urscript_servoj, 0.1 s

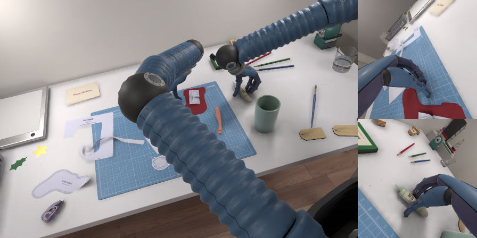R joints 113 26 -117 95 -91 100 -21, 760 -150 16, 0 5 -100, -6 -100 -5, 50, tips 15 9 144, 23 75 142, 6 73 142, -11 74 138. L joints 115 13 -126 73 92 -94 143, 878 117 21, 0 0 -100, -2 -100 0, 46, tips 14 -10 144, 23 -71 142, 6 -71 142, -10 -67 138. Torso joints 232. Camera 102 472 850, 60 -29 -74, -52 -85 -9
servoj([1.9772, 0.4537, -2.0504, 1.6583, -1.5870, 1.7447, -0.3750]) # right
rq_move(145) # right
set_thumb([0.015, 0.009, 0.144]) # right
set_index([0.023, 0.075, 0.142]) # right
set_middle([0.006, 0.073, 0.142]) # right
set_ring([-0.011, 0.074, 0.138]) # right
servoj([2.0030, 0.2269, -2.1965, 1.2825, 1.6144, -1.6417, 2.4970]) # left
rq_move(154) # left
set_thumb([0.014, -0.010, 0.144]) # left
set_index([0.023, -0.071, 0.142]) # left
set_middle([0.006, -0.071, 0.142]) # left
set_ring([-0.010, -0.067, 0.138]) # left
set_torso([0.232])

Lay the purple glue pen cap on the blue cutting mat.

rq_move(143) # right
set_thumb([0.014, 0.008, 0.144]) # right
set_index([0.023, 0.079, 0.142]) # right
set_middle([0.006, 0.074, 0.142]) # right
set_ring([-0.011, 0.075, 0.138]) # right
rq_move(156) # left
set_thumb([0.014, -0.011, 0.144]) # left
set_index([0.023, -0.072, 0.142]) # left
set_middle([0.006, -0.072, 0.142]) # left
set_ring([-0.010, -0.072, 0.138]) # left
